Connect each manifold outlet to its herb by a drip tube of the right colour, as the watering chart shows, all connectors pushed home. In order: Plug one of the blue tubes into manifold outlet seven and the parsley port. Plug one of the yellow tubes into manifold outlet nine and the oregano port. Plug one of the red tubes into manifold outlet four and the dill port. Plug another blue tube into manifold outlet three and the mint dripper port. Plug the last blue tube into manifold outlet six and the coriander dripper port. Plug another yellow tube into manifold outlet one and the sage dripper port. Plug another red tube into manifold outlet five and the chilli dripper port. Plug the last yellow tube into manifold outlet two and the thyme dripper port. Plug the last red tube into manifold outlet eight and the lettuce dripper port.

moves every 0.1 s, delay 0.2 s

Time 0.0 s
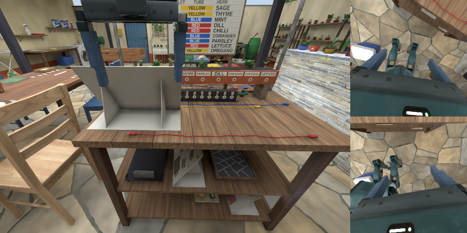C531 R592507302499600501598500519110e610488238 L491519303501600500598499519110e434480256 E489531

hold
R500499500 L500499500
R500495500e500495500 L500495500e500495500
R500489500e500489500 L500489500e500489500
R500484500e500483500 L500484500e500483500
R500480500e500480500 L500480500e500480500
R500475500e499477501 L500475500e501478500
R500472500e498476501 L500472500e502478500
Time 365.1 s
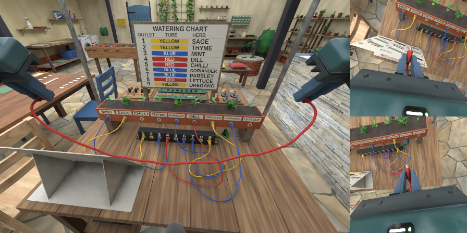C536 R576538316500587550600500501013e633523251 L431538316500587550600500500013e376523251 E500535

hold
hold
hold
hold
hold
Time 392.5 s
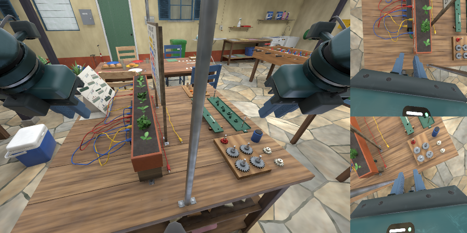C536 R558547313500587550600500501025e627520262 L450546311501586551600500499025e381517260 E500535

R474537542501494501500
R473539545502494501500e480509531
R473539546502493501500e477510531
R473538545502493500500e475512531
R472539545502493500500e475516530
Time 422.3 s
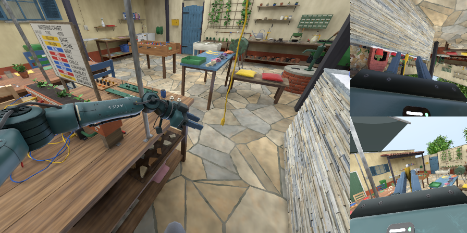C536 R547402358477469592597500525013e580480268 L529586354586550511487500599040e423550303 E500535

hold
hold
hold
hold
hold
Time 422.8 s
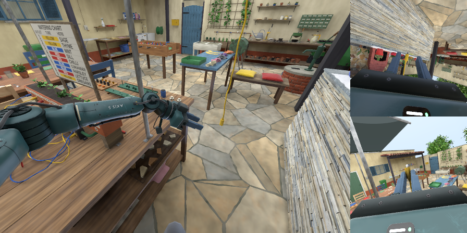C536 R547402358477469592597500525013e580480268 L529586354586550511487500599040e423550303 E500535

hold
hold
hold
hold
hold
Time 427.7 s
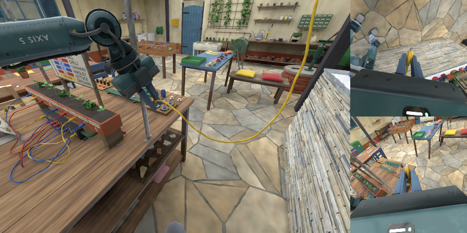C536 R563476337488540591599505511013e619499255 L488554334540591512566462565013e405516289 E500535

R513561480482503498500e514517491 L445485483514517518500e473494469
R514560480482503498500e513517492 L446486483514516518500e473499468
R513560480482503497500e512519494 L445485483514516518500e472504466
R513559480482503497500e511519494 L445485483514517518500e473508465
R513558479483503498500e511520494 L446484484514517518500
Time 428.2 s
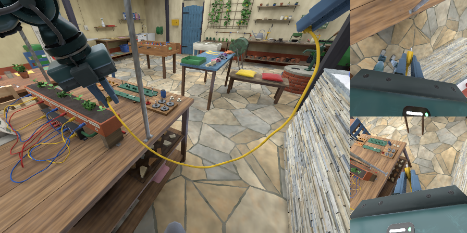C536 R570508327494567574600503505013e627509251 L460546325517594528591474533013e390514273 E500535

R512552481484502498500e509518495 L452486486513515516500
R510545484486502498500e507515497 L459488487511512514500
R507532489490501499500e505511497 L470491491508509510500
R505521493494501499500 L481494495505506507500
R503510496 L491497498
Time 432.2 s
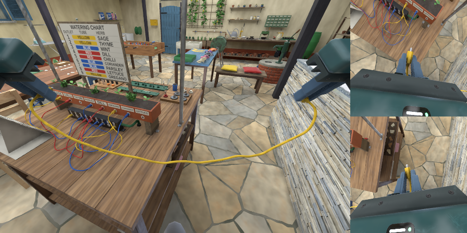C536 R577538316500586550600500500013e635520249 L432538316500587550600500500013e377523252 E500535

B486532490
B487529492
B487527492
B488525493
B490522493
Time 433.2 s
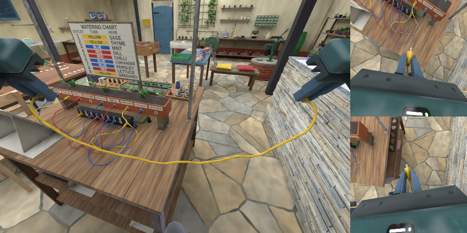C536 R577538316500586550600500500013e633520248 L432538316500587550600500500013e376523252 E500535

B498504499
hold
B500502499
B500503499
B500505499
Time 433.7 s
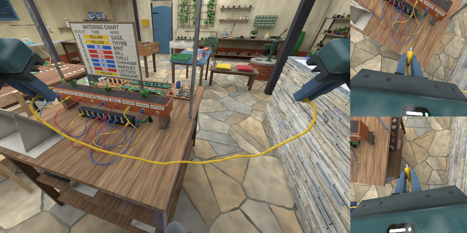C536 R577538316500586550600500500013e633520248 L432538316500587550600500500013e376523252 E500535

B501506499
B501508498
B502510497
B502512496
B502513496
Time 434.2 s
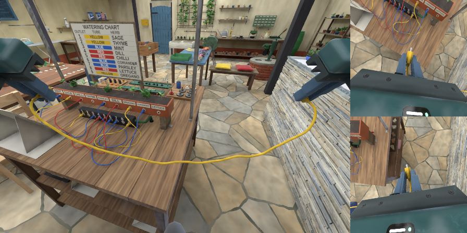C536 R577538316500586550600500500013e633520248 L432538316500587550600500500013e376523252 E500535

B502515496
B502517496
B502518495
B503519495
B503521494
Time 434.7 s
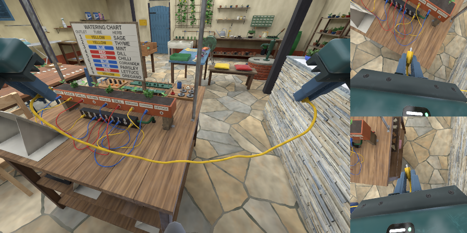C536 R577538316500586550600500500013e634520248 L432538316500587550600500501013e376523252 E500535

B504523494
B504524493
B504526493
B504527493
B504529493
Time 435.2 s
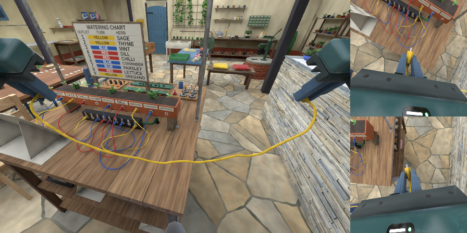C536 R577538316500586550600500500013e634520248 L432538316500587550600500500013e377523251 E500535

B504530492
B505531491
B505532491
B505533491
B505534491
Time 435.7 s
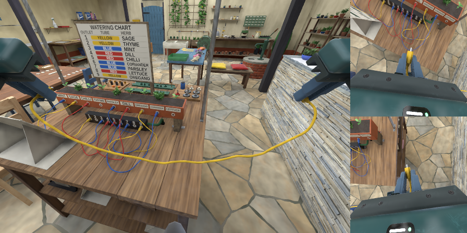C536 R577538316500586550600500500013e634520248 L432538316500587550600500500013e377523251 E500535

B506535491
B506537490
B506538490
B505538489
B506538489
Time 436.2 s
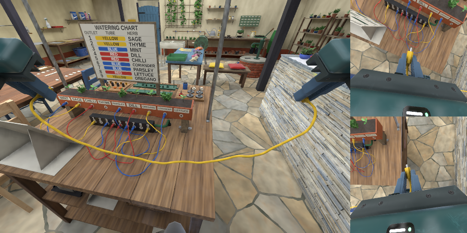C536 R577538316500586550600500500013e635520248 L432538316500587550600500500013e377523251 E500535

B506539489
B506540490
B506541489
B506542489
B507542488
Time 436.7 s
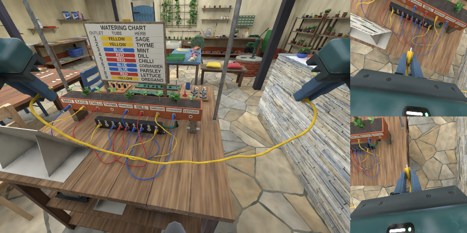C536 R577538316500586550600500500013e635520248 L432538316500587550600500501013e378523251 E500535

B507542489
B507542489
B506543489
B506543488
B506543488
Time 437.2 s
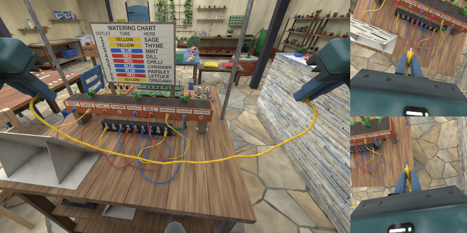C536 R577538316500586550600500500013e635520248 L432538316500587550600500500013e378523251 E500535

B507543488
B507543488
B507543488
B506542489
B506542489
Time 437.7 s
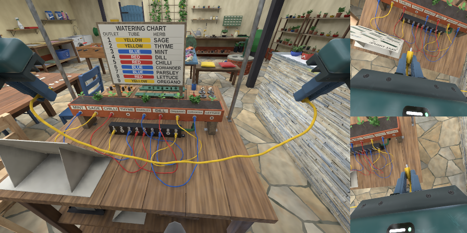C536 R577538316500586550600500500013e635520248 L432538316500587550600500500013e378523251 E500535

B506541489
B507541489
B507541489
B506541489
B506540489
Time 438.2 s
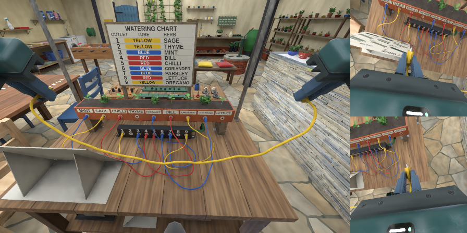C536 R577538316500586550600500500013e635520248 L432538316500587550600500500013e378523251 E500535

B506539489
B506538490
B506537490
B506536490
B505535490
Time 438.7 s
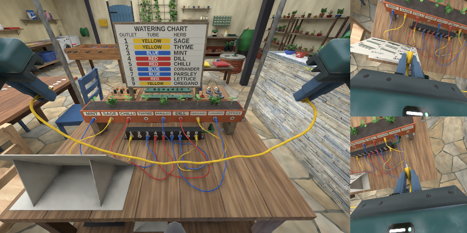C536 R577538316500586550600500500013e635520248 L432538316500587550600500500013e377523251 E500535

B505535491
B505534491
B505532491
B505531491
B504530492
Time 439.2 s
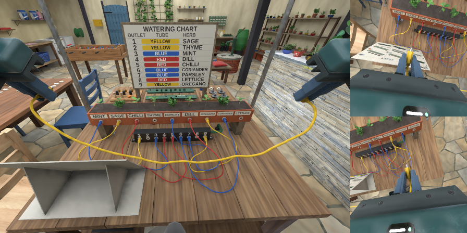C536 R577538316500586550600500500013e634520248 L432538316500587550600500500013e377523251 E500535

B504529493
B504527493
B504525493
B504524493
B503523494
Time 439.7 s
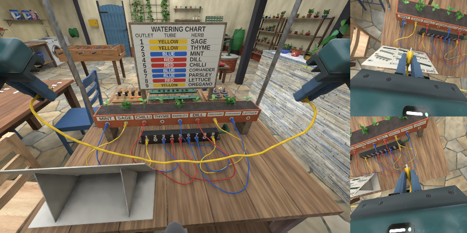C536 R577538316500586550600500500013e634520248 L432538316500587550600500500013e377523251 E500535

B503522494
B503520495
B503518495
B503516495
B502515496
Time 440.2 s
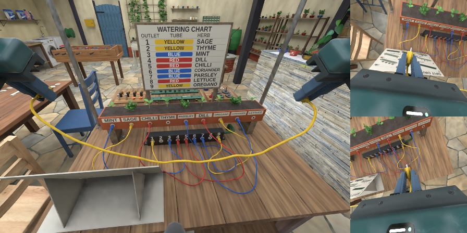C536 R577538316500586550600500500013e634520248 L432538316500587550600500500013e377523252 E500535

B502513497
B501512497
B501510497
B501508498
B501506498
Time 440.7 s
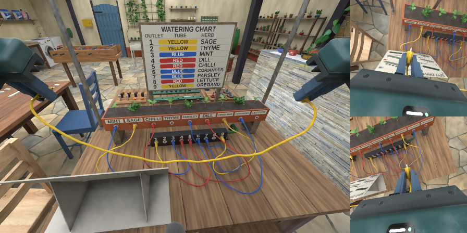C536 R577538316500586550600500500013e633520248 L432538316500587550600500500013e376523252 E500535

B501505499
hold
hold
hold
hold
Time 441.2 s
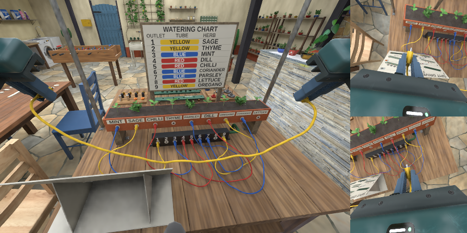C536 R577538316500586550600500500013e633520248 L432538316500587550600500500013e376523252 E500535

hold
hold
R499500507 L499500505
R498500516500499500500 L499500511500499500500
R496500530500498500500 L498500521500498500500
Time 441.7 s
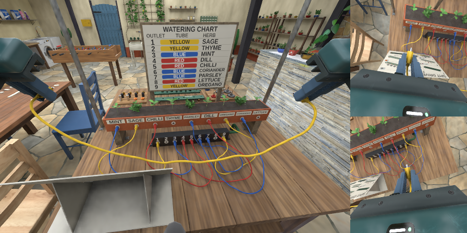C536 R577538317500586550600500500013e633520248 L432538316500587550600500500013e376523252 E500535

R495499542500497500500 L496500530500498500500
R494499553500497500500 L495500538499497500500
R493499560500497500500e478484533 L494499542499496500500
R493499563500496500500e473484536 L495499544500496500500
R492499562500496500500e471488536 L496500544500497500500
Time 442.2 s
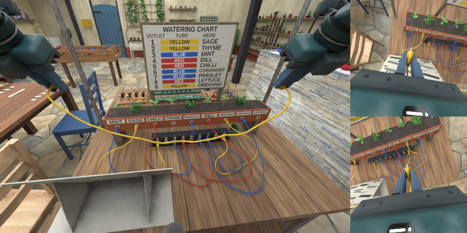C536 R575538336498587549600500504013e628516258 L430538330498587549600500505013e379520258 E500535

R491503555501497500500e472494535 L502504538500497500500
R490507546501498500500e476498529 L510509529
R490513531501498500500 L523517517501498501500
R488519518 L534523506
R487524506 L545530496e514497516
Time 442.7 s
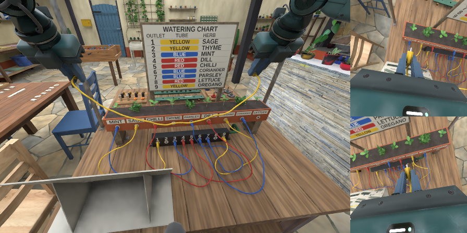C536 R570540364495587548600500510013e614511275 L432540349495588548600500510013e386517270 E500535

R486527499 L550533491
R485528496 L552535488
R486529496 L553535488
R486530496e499505504 L553536489
R486530496 L553536489500500499500
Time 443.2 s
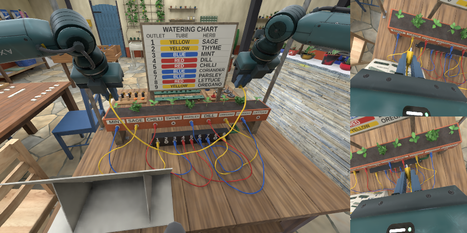C536 R563553367495587549599500510013e611514280 L456557347494587548599501511013e395516280 E500535

R485528496 L552535488e535502526
R485528496 L552535488e539503525
R486527496500499500500 L549536490
R488525496 L544536494500501499500
R491519498 L533537500
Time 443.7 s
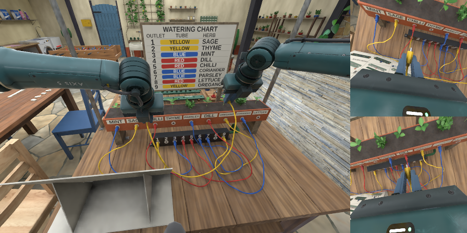C536 R556568365495587549599500510013e610517283 L483575341494587548599500511013e413517294 E500535

R493513499 L522537506
R496507499 L511538513
R498503499 L503539518
L499540521
R500500500 L498540522
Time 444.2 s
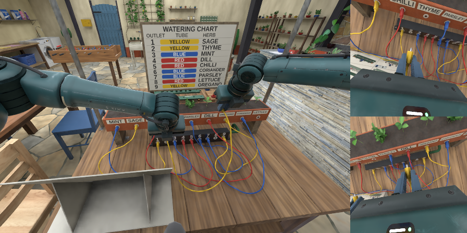C536 R552576364495587549599500511013e609520286 L496595344495588548599500511013e428526303 E500535

L497540522
L497539521
L497539521
L498540522
L498540522
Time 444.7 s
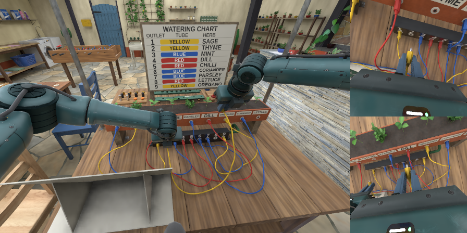C536 R552576364495587549599500511013e609520286 L495616355495588548599500511013e432539306 E500535

L498539521
L498535519
L498529516
L498521512
L499514507
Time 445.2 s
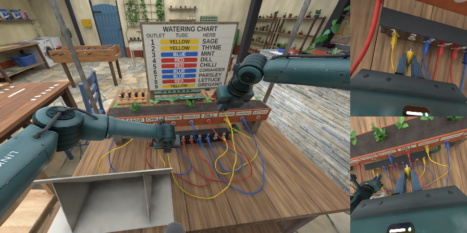C536 R552576364495587549599500511013e609520286 L494635366495588548599500511013e438553306 E500535

hold
L500501501
hold
L500500500
hold
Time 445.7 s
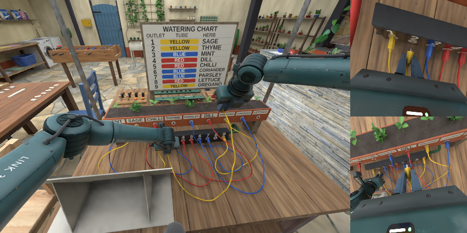C536 R552576364495587549599500511013e609520286 L493640369495587548599500511013e441557306 E500535

hold
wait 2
L500500505
L500500509500499500500
L500501510
L500501508
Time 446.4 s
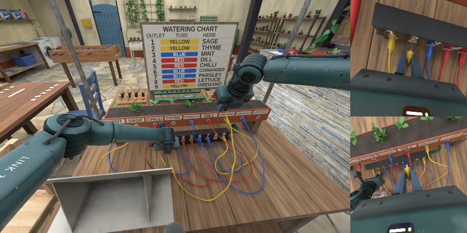C536 R552576364495587549599500511013e609520286 L493641370495587548599500511013e442558306 E500535

L499500509
L499499510
L499499512
L498499516
L498500519
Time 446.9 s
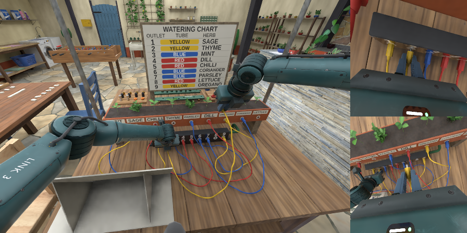C536 R552576364495587549599500511013e609520286 L493641374494588547599500512013e444559306 E500535

L497500522
L497500521
hold
L498499517
L498499515
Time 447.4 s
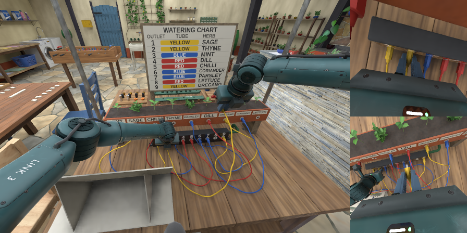C535 R552575364495587549599500511013e609520287 L493641377494589546599500512013e447560307 E500535

L499499511
L500499506
L500499503
L500499501
hold
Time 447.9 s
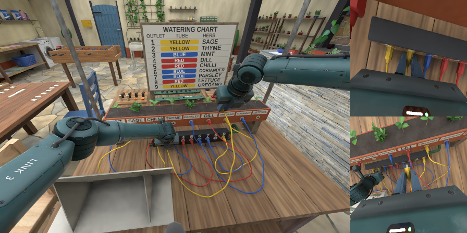C536 R552576364495587549599500511013e609520286 L493641375494588547599500512013e445560306 E500535

hold
L501499501501500500512
hold
hold
hold
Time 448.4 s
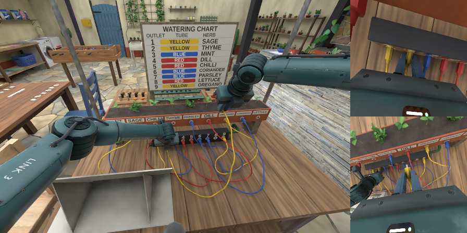C536 R552576364495587549599500511013e609520286 L493641375495588548599499512021e445559306 E500535

L499499499
L500495497
L500488494
L502478488
L502468482
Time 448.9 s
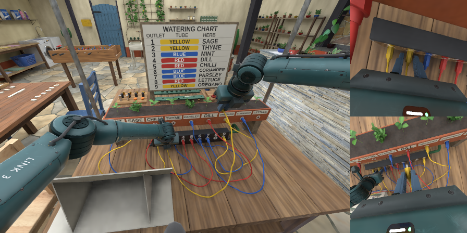C536 R552576364495587549599500511013e609520286 L493639374495588548599499512025e444558306 E500535

L502458478e484467502
Re499497500 L503453475
L503451473
R500499500 L503450472
L503450473
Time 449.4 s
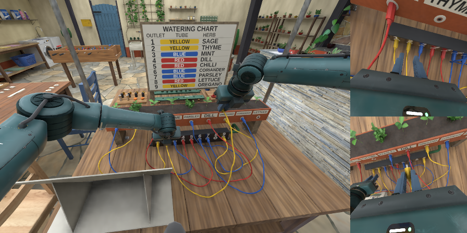C536 R552576364495587549599500511013e609520286 L494620364495587548599499512025e436545307 E500535

L504450473
R500500500500501500500 L503450473
R498500500 L501452474
R491502500 L494457476
R482504500 L484466479
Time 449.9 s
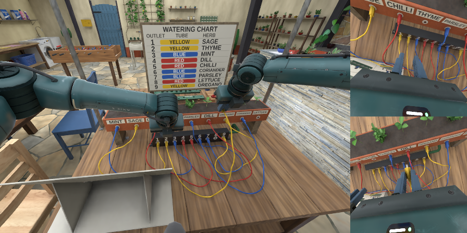C536 R552576364495587549599500510013e609520286 L496594349495587549599499511025e429528304 E500535

R469506500 L471477484
R458507499e472495517 L459486489
R449509499 L450494492
R445510499 L445498493
R444511500 L444500493
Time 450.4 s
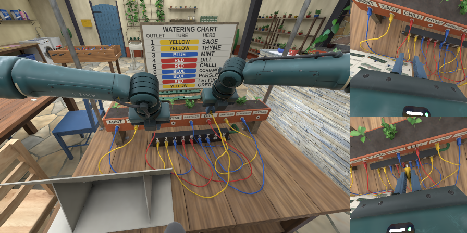C536 R537579364495587549599500510013e601519291 L482580341495587548599499511025e416520297 E500535

R445512501e455503518 L446500494e457506467
R452516503e457506515 L453500495
R461521507 L462500496
R475529513 L475500498
R485534518 L486500499499499501500
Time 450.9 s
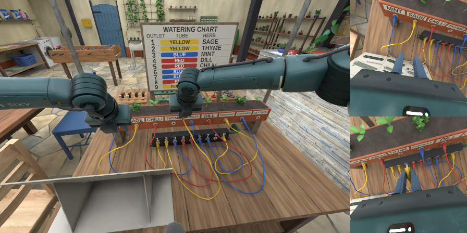C536 R510586365495587549599500510013e579520301 L456580337495587548599499511025e393523281 E500535

R493538521
R496539522e482526506
R497536520
R498531517
R499522513
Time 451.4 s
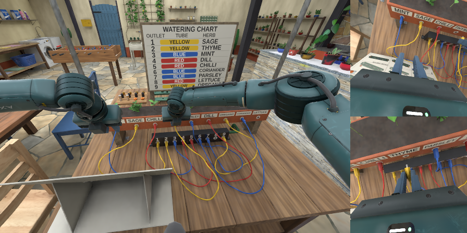C536 R504604375495587549600500510013e566533306 L450580337494588548599500512025e388524276 E500535

R500514508 L500500500
R500507504
hold
R500500500
hold
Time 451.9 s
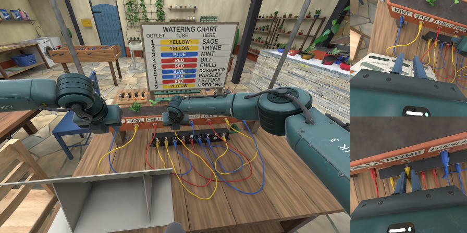C536 R504613380495587549599500510013e561542307 L450580337494588548599500512025e388524276 E500535

hold
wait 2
R499499504501499500500
R499499508502499501500
R499500509
R499500508501500500500
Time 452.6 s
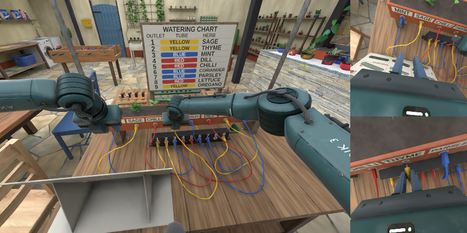C536 R503613381495587550599500511013e561542307 L450580337494588548599500512025e388524276 E500535

R498500508
R499500511
R498500514
R498500518
R498500521
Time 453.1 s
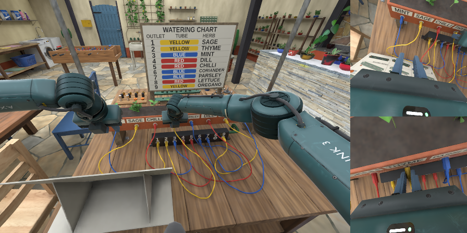C536 R503613384495587549599500511013e558544308 L450580337494588548599500512025e388525277 E500535

R498500521
R498500522
hold
R499499519
R499499515
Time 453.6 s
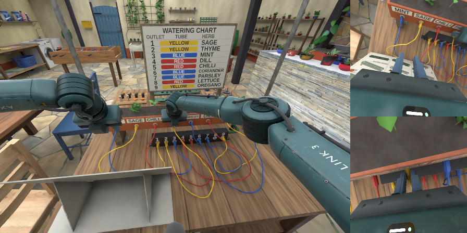C535 R502613387495589546599499511014e553547308 L450580337494587548599500512025e387525278 E500535

R499499511
R500499506
R500499503e508492501
R500499501
hold
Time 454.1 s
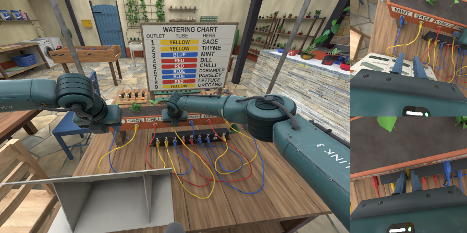C536 R503613385495587548599500511013e556546307 L450580337494588548599500512025e388524276 E500535

hold
hold
R500499501501500500512
hold
hold
hold
